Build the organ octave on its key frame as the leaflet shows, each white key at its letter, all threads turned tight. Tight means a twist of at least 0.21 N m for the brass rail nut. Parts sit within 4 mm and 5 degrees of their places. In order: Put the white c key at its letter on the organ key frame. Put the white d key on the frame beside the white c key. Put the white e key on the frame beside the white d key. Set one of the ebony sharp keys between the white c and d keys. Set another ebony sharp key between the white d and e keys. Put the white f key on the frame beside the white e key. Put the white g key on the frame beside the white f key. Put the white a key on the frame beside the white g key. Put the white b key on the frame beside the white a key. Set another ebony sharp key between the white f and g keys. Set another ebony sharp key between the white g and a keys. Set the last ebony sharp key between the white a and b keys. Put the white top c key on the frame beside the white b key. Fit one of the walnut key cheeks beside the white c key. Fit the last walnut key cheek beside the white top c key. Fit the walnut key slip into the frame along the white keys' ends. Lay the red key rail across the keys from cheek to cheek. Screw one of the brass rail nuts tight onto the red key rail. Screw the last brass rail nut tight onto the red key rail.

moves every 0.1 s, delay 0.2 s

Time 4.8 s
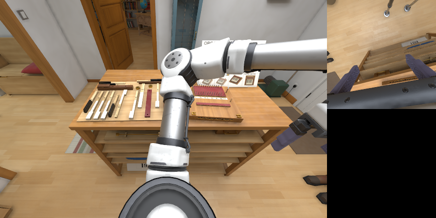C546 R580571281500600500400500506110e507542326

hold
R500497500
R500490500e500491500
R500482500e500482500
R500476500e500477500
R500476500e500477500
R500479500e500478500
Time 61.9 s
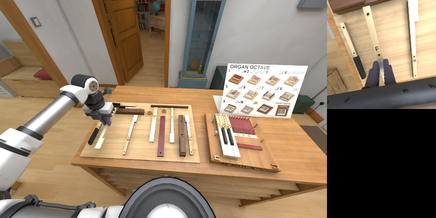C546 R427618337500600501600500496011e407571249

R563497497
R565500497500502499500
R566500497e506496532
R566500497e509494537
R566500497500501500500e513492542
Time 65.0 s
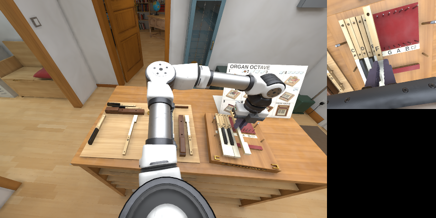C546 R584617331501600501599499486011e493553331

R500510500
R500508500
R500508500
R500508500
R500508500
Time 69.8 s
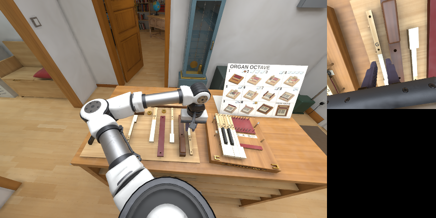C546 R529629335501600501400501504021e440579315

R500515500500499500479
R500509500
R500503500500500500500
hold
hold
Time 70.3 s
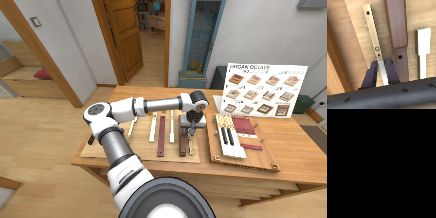C546 R529638335501600500400501503020e440583315

hold
R500498500
R500489500
R500479500
R500469500
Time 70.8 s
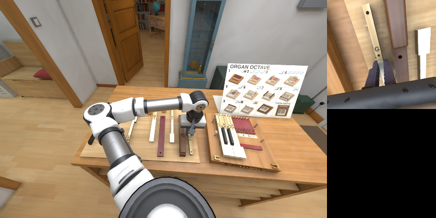C546 R529637335500600500400500503011e441583315

R502464500500497500500
R508462499500489500500
R515464499500479500500
R523475499500467500500
R529488498500458500500e526484515
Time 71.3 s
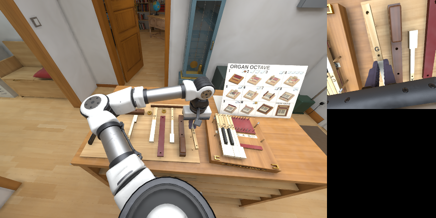C546 R531620334501600501400501493011e442574316

R532497497500454500500
R533499497500453500500
R533500498500452499500
R533500498500452499500
R533500498500452499500
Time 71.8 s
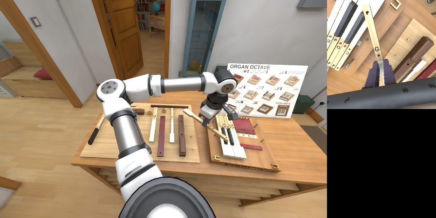C546 R545615333500600501427500431011e456564323

R534500497500452500500
R534500497500452500500
R533500497500452499500
R533500498500452499500
R533500498500452500500
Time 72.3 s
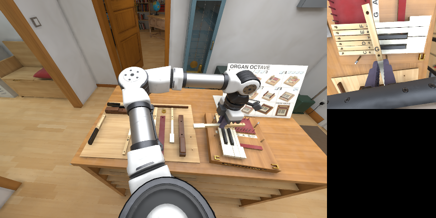C546 R564615332500600500514500401011e472557328

R533500498500452500500
R533500497501452500500
R531502497501454500500e531493500
R529503498500458499500e528503502
R521506499500469499500e519514505
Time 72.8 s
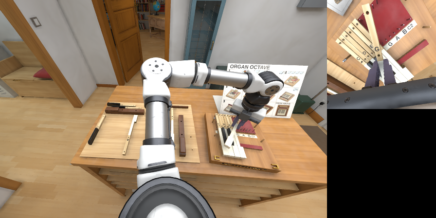C546 R582615331500600501584501446011e490550330

R513508499500481500500e512513504
R507507499500490500500e507507502
R504504500500494500500
hold
hold
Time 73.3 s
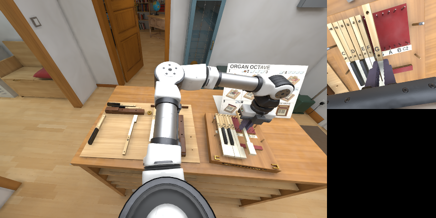C546 R590618330500600500599500485011e499554331

hold
R500507499500499500500
R500513498
R500514499
R500510500
R500509500
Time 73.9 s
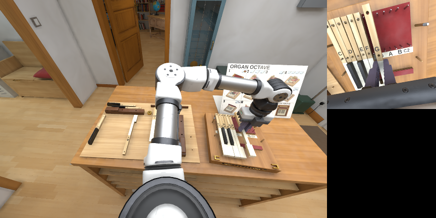C546 R590622330500600500599500487011e500555331

R500510500
R500511500
R500511500
R500507500
hold
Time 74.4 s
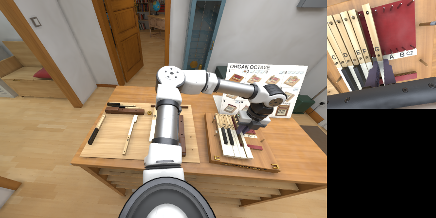C546 R590627330500600500599500487011e500557332

hold
R500502500500500500510
R500502500500500500506
hold
hold
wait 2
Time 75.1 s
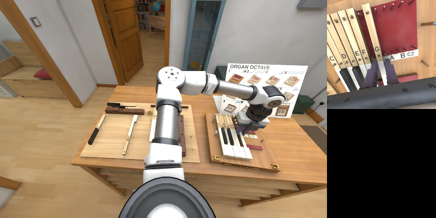C546 R590628330500600500599500487021e501558332

R500494500
R500484500
R496474501500500500504
R490469503
R478473507500499500500
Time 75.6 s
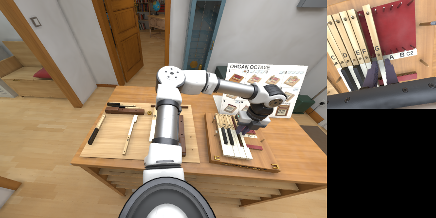C546 R590626330500600500599500487017e500557332

R463482511
R450491515500498500500
R443496517500498500500
R441499517500498500500e444501488
R441500517e444504485
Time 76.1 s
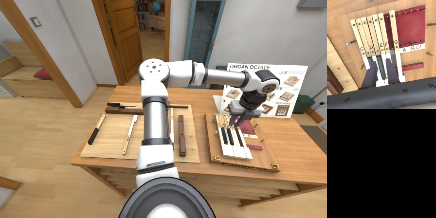C546 R579615333500600501599500488021e485551329

R441500518500498501500e447504482
R441500518
R441501517500498500500
R441500517500498500500
R442501517
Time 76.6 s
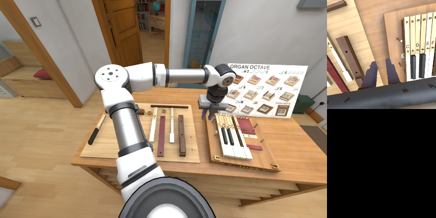C546 R545614343500600501600500492021e457552321

R444503517500498501500
R449510515
R457520513500498500500
R471525509
R485525505
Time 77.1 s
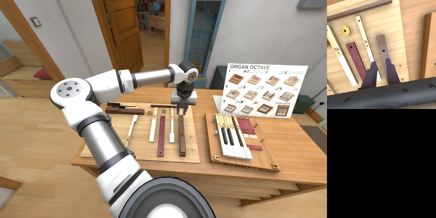C546 R515616352500600501600500495021e436555307

R495519502
R498510500500500501500
hold
hold
hold
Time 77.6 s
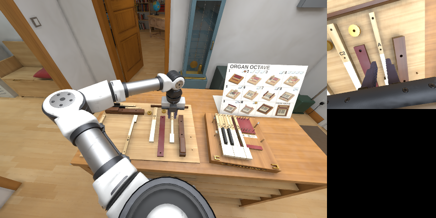C546 R507626354500600501600500496021e431560304

R501507500
R502515500
R502520500
R502521500e500514504
R501519499
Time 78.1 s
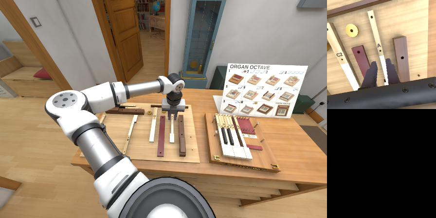C546 R507630354500600501600500496021e432561305

R501515499500500500479
R500509500
hold
hold
hold
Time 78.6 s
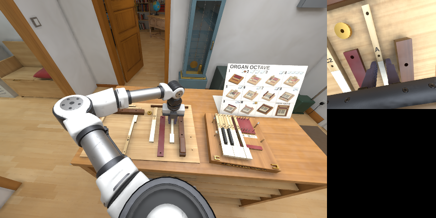C546 R508638354500600501600500496021e432567306

hold
R500498500
R500488500
R500476500
R501467500
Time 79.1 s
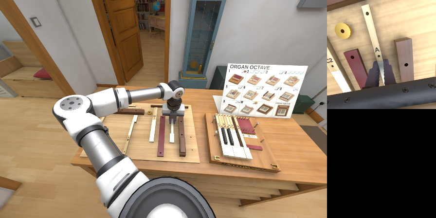C546 R508637354500600501600500496011e432567306

R504463499
R514463496
R527466492500501500500
R543477488
R554488485499502500500
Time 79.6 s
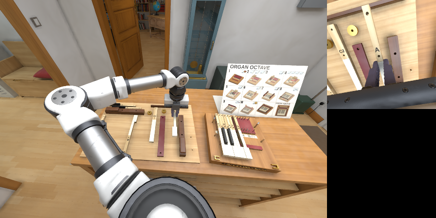C546 R512620353500600501600500496011e433558305

R561496483499502500500
R563499483500502500500
R563500482500502499500
R563500482500502499500
R563500482500502499500e554500522
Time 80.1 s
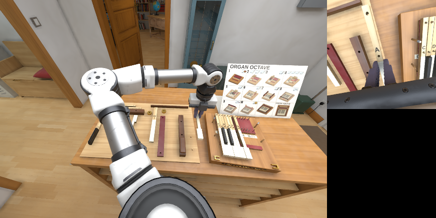C546 R541615345500600501600500493011e452552318

R564500482500502500500e558502520
R564500482500502500500
R563501483500502500500
R560502483500502499500
R555504484501502499500
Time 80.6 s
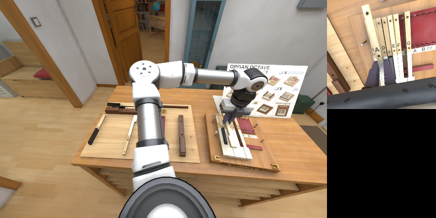C546 R574615336500600500599500489011e481552329

R540506489
R524508494
R512507497
R507504499
hold
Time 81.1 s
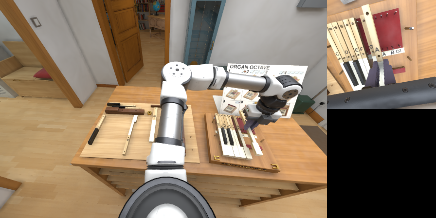C546 R596618330500600501599500487011e505554331

R501501500
hold
hold
R499506499500501500500
R499512499
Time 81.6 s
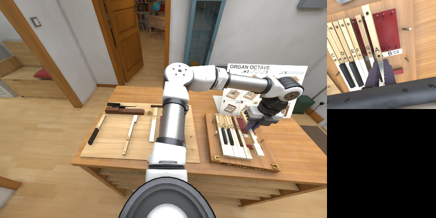C546 R597619329500600501599500487011e507554331

R500513499
R500511499
R500510500
R500510500
R500511500
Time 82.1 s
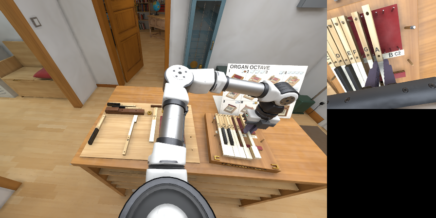C546 R597623329500600501599500486011e507556331

R500511500
R500507500
hold
hold
R500500500500500500510
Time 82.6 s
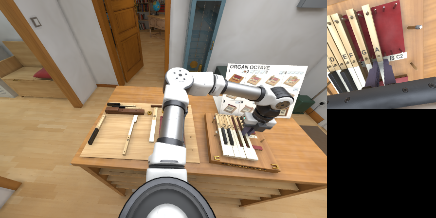C546 R597628329500600501599500486011e507559332

R500500500500500500506
hold
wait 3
R500494500
R500484500
R496474500500503500504
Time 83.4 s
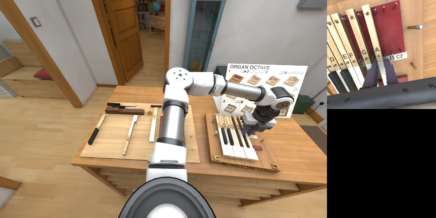C546 R597628329500600501599500486017e507559332

R488469501500508500500
R473472502500516500500
R456483501499526500500
R443492502500533501500e444504499
R437498503500537501500
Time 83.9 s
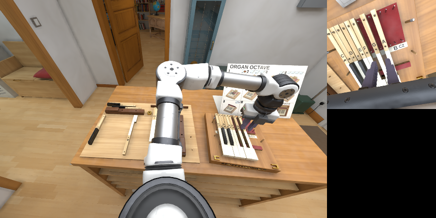C546 R589615329501600501595500470021e501553331

R436500503500538501500
R435500502499539500500
R435500502499539500500
R435500503500539501500
R435501503500539501500
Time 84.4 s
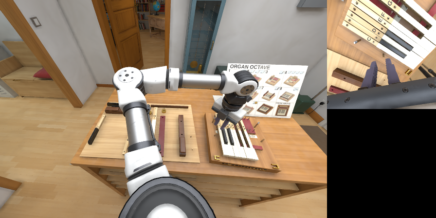C546 R557614330501600501556500417021e469556327

R435501502500539501500
R435501502500538501500
R435500503500538501500
R435500503500539501500
R435500503500539501500e457508449
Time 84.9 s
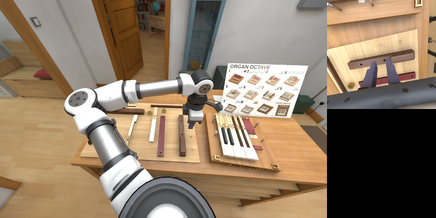C546 R523614332501600501490501400021e438565312

R435501503500539501500e462499445
R434501503500539501500e468494443
R435500502500539501500e473504446
R435500502500539501500e480498448
R436501503500538501500e484501452
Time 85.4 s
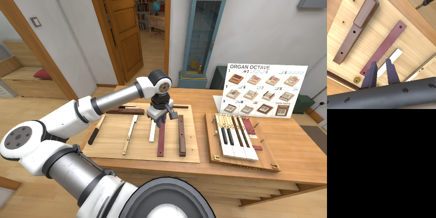C546 R489614333501600501428501430021e416569284

R437502503500538501500e488503457
R443509503500535501500e492499463
R452519502500529501500e495501471
R466525501500521501500e496512481
R482527501500512501500e497515490
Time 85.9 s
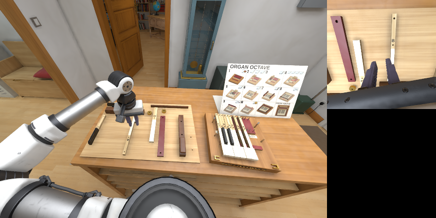C546 R457617334501600501401501488021e408570260

R493520501500505501500e499512498
R499510501e500504501
Re500502501
R500500500
hold
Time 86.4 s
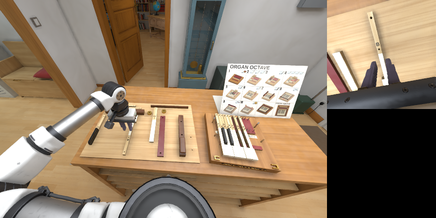C546 R450626334500600501400500504021e407575255

R500504500
R501511500
R501517500
R501520499
R501520499500501500500
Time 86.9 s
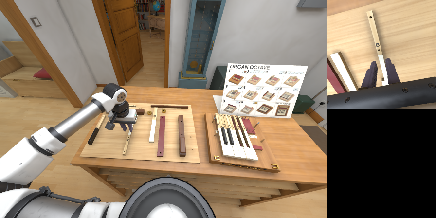C546 R450629334500600501400500503021e407577255

R501518500
R500512500500500500479
R500505500
R500501500
hold
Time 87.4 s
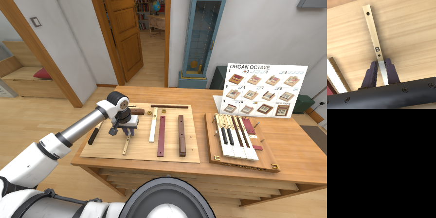C546 R450638334500600500400500504021e407581255

hold
hold
R500494500
R500484500
R500473500
R501466500
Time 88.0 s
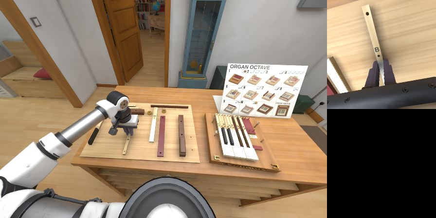C546 R451636334500600501400500504011e407581255

R507463500500496500500
R517464499500490500500
R531470498500482500500
R546481498500474499500
R557491498500468499500
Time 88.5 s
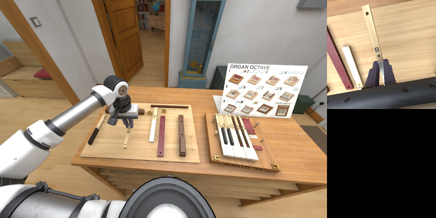C546 R455618334499600501400500494011e408571257

R561497497500465499500
R563500497500464499500
R563501497500463499500
R564500497500463499500
R563500497500463499500
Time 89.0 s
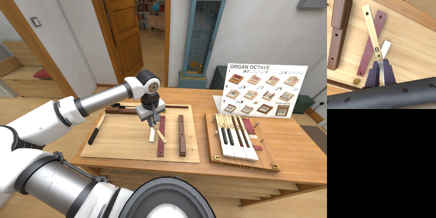C546 R486615333499600501420500439011e413561274

R563500497500464499500
R563500498500464499500e540490549
R564500498500463499500e544496549
R564501498500463499500e546507549
R563500497500463499500e551502543
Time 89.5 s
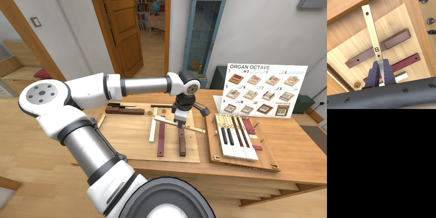C546 R519615332500600501474500403011e431550299

R563500497500464499500e555503539
R563500498501464499500e556503534
R563501498500463499500e559500528
R563500498500463499500e561497522
R563499498500463500500e562505520
